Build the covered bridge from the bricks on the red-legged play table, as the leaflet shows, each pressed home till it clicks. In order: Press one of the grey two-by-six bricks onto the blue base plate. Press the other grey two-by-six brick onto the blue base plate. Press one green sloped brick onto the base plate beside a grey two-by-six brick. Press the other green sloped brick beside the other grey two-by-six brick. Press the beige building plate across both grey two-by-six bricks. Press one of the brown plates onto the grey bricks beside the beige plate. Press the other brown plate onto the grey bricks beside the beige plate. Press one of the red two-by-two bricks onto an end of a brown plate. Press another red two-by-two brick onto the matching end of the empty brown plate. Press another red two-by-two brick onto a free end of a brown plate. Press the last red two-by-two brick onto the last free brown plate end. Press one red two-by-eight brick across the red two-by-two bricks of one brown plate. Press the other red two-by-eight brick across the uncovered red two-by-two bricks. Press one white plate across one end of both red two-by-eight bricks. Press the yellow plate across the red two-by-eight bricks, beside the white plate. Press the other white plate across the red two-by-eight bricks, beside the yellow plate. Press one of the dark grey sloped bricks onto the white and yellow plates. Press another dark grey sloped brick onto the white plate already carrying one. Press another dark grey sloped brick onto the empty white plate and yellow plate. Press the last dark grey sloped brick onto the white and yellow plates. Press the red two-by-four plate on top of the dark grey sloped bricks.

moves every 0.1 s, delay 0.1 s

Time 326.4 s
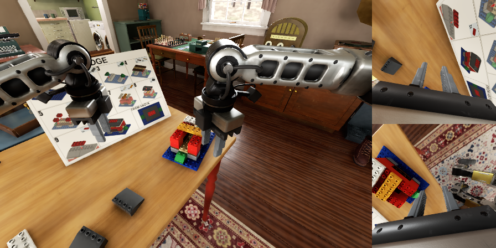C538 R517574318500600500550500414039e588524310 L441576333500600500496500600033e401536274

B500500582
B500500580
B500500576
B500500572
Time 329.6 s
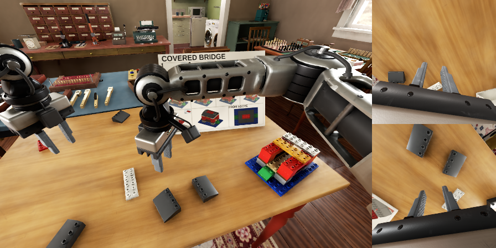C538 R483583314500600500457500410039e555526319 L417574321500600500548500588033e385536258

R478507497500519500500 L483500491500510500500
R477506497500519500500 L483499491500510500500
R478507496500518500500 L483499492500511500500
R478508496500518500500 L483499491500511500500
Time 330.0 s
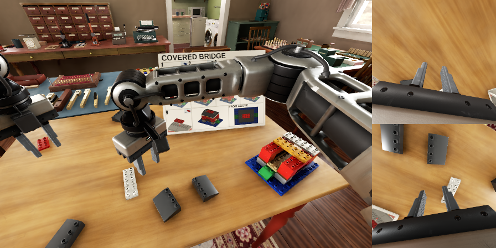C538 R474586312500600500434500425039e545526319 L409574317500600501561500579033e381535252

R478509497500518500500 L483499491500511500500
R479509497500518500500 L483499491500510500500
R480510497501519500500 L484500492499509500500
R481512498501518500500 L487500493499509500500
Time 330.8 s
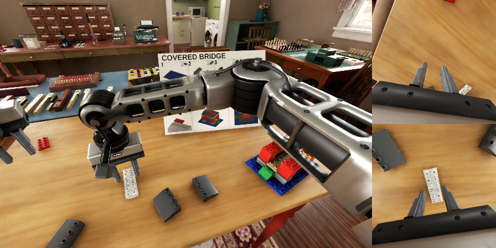C538 R460594311500600500407500462039e532530316 L399573312500600500577500564033e378535245

hold
hold
R500505501
R500510501
R500510501
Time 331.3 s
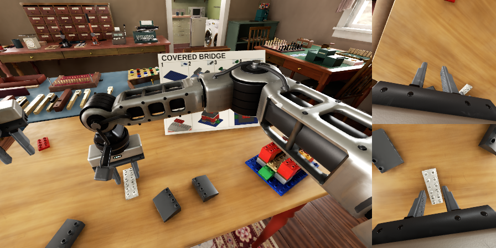C538 R460597311500600500407500462039e531532316 L399573311500600500577500563033e377535245

R500507501
R500504500
hold
hold
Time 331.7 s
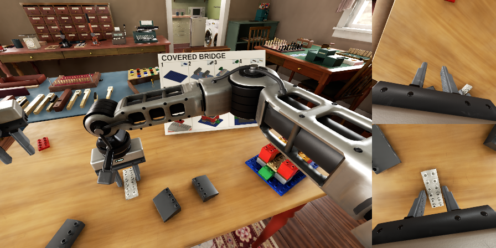C538 R460599311500600500407500462039e531533316 L399573311500600500577500563033e377535245

R500500500500500500486
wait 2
R500500500500500500497
hold
R500500500500500500509
hold
R500502500
R500504500
R500505500
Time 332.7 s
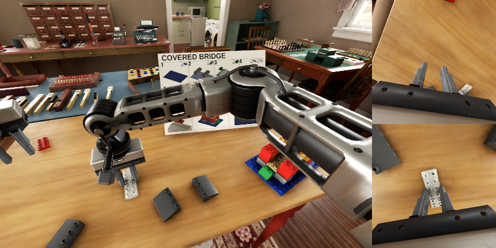C538 R460599311500600500407500462025e531533316 L399573311500600500577500563033e377535245

hold
hold
R505494500500500500490
R512486501
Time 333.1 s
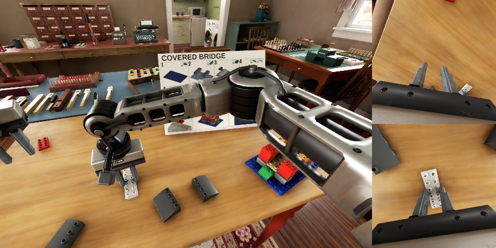C538 R460599311500600500407500462025e531533316 L399573311500600500577500563033e377535245

R528480503500499500500 L500500500
R543480504500498500500
R552484505500498499500
R554487505500498499500
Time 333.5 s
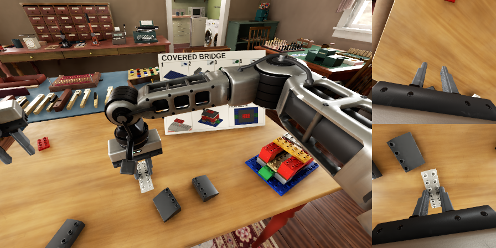C538 R477590312499600501408500460025e548528319 L399573311500600500577500563033e377535245

R554489505499498499500
R554489505499498500500
R555490505500498500500
R555490505500498499500
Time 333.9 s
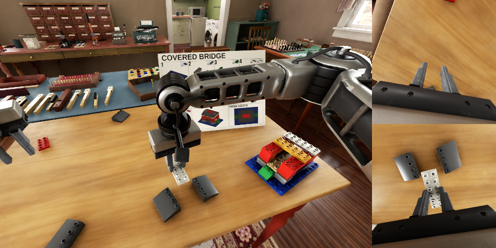C538 R497586314499600500409499458025e566526318 L399573311500600500577500563033e377535245

R554490505500498499500e553495480
R554490505500498499500e553494475
R555490505500498499500
R554490505
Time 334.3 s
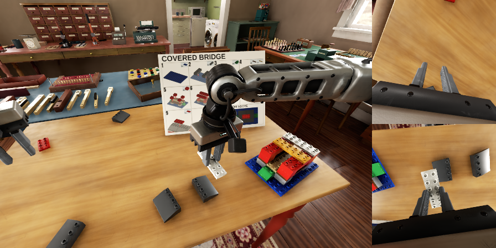C538 R520583316500600501411500455025e590525309 L399574311500600500577500563033e377535245

R554489505500498500500
R554489506500498500500
R554490505500498499500
R554492505500498499500
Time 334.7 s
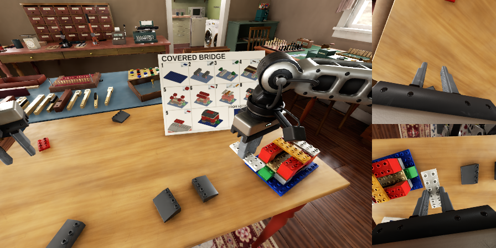C538 R546577318500600500412500453025e613527289 L399574311500600500577500563033e377535245

R551496505
R546500505500499500500
R531506503
R516511502500499499500
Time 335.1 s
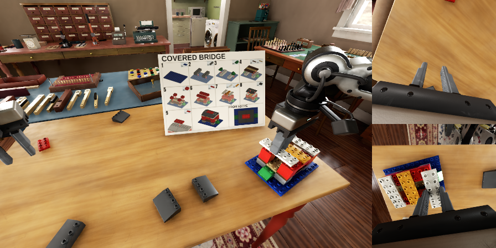C538 R565577320499600500413500451025e621531274 L399574311500600500577500563033e377535245

R505509501
hold
hold
R500502500
R500504501
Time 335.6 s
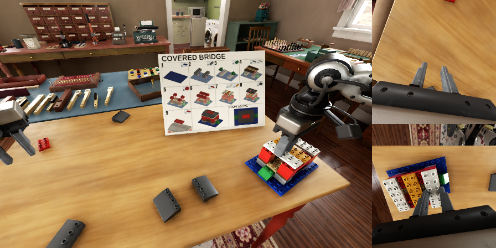C538 R567580320500600500413500451025e621531273 L399574311500600500577500563033e377535245

R500504501
R499504500
hold
hold
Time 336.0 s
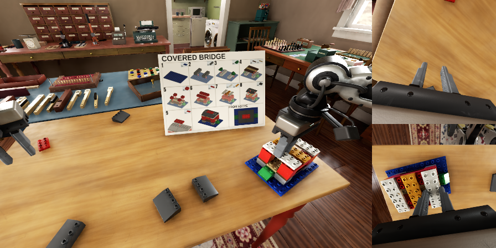C538 R567581320500600500413500450025e621531274 L399574311500600500577500563033e377535245

R500502500
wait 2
R499501499
R498501498
R499501498
R501500499
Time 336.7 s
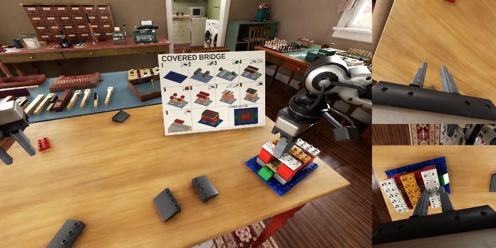C538 R566581320500600500413501450025e621531273 L399574311500600500577500563033e377535245

R503500500
R502500502
R500500503
R498500502
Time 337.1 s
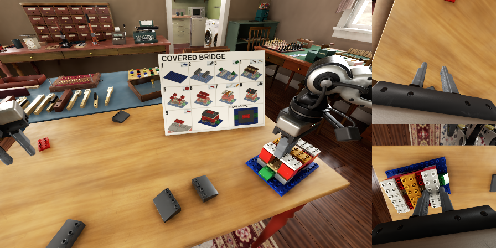C538 R567581320500600500413500451025e622531273 L399574311500600500577500563033e377535245

R498500500500499500500
R498501498
R499506498
R501511499
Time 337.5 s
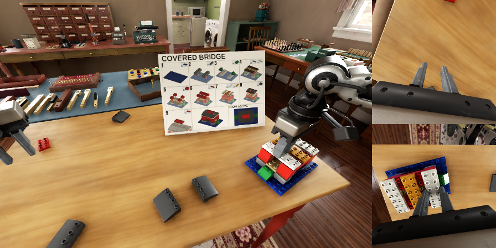C538 R566581320500600501413501450025e621531274 L399574311500600500577500563033e377535245

R501515500
R501517500
hold
hold
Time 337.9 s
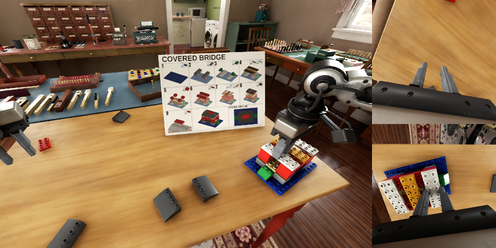C538 R566582321500600501413501450025e622531274 L399574312500600500577500563033e378535245

R501508499
R501502499
R501501499
hold
R501500500
